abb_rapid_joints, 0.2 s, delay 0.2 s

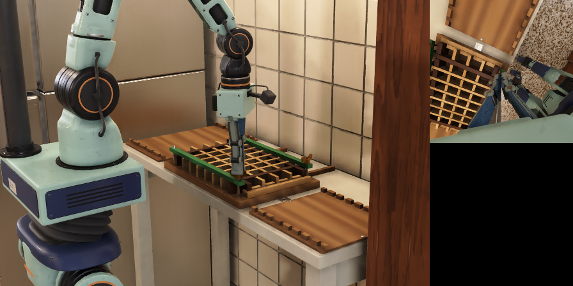R joints 2 11 -12 136 3 33 34, 346 -74 88, 1 -1 -100, -77 -64 0, 3. Torso joints 425. Base. Camera -465 -1295 590, 50 81 -29, 85 -53 -3
MoveAbsJ [1.7,10.8,-11.9,135.8,3.4,33.1,34.3], vmax, fine, tool0;
g_MoveTo 3.3;
Set_torso [424.6];
Set_base [0.0,0.0,0.0];

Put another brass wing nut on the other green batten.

MoveAbsJ [-6.1,11.6,-20.0,135.5,6.4,33.6,80.9], vmax, fine, tool0;
g_MoveTo 1.8;
